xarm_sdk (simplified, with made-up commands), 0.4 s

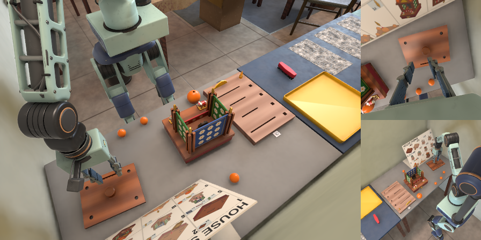R 505 -294 76, -1 3 -100, -15 -99 -2, 46. Base. Camera 804 -210 629, -50 29 -81, 54 84 -4
arm.set_servo_cartesian([505.4, -293.5, 76.4, -178.6, 0.5, -8.7])
arm.set_gripper_position(281)
base.move(0.0, 0.0, 0.0)

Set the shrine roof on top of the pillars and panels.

arm.set_servo_cartesian([522.6, -320.3, 50.7, -180.0, 0.0, -9.0])
